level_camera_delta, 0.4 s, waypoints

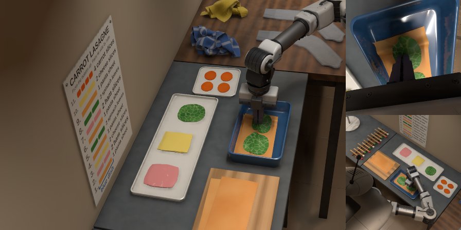R 168 1144 1309, 1 100 1, 96 0 -28, 3. Base. Camera 1980, -6 64 76, 100 9 0

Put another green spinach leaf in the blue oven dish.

R500512500500500500532
